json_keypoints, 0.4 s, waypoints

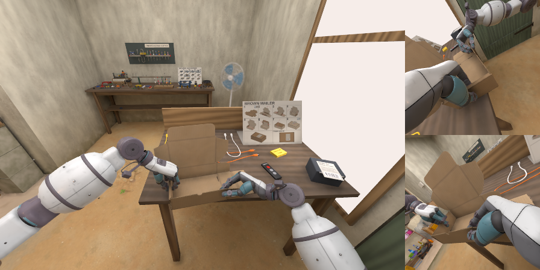R 638 -96 877, -18 91 -38, 98 19 -3, 0, tips 21 44 153, 29 62 154, 5 62 154. L 662 151 868, 0 0 -100, -18 98 0, 0, tips 23 -53 152, 24 -77 153, 9 -56 77. Base. Head 0 31. Camera 227 0 1412, 85 0 -52, 0 -100 0
{"right": {"points": [660.2, -205.0, 922.2, 628.4, -97.8, 877.4, 648.0, -94.1, 876.8], "thumb": [20.9, 44.4, 152.6], "index": [29.5, 61.8, 153.6], "middle": [5.2, 62.4, 153.6]}, "left": {"points": [662.0, 150.7, 988.0, 660.3, 161.0, 868.0, 663.9, 141.4, 868.0], "thumb": [23.3, -53.3, 152.4], "index": [23.7, -77.3, 153.0], "middle": [9.0, -55.8, 77.1]}, "base": [0.0, 0.0, 0.000], "head": [0.000, 0.550]}

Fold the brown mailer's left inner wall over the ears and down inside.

{"right": {"points": [663.6, -193.8, 921.2, 633.7, -86.1, 876.4, 653.4, -82.7, 875.8], "thumb": [22.5, 67.7, 144.5], "index": [29.5, 49.8, 148.6], "middle": [6.2, 53.4, 149.6]}, "left": {"points": [672.7, 158.1, 988.0, 671.1, 168.4, 868.1, 674.4, 148.7, 868.0], "thumb": [24.6, -75.7, 142.9], "index": [25.9, -62.5, 148.4], "middle": [9.0, -55.4, 79.6]}, "base": [0.1, -0.1, 0.000]}
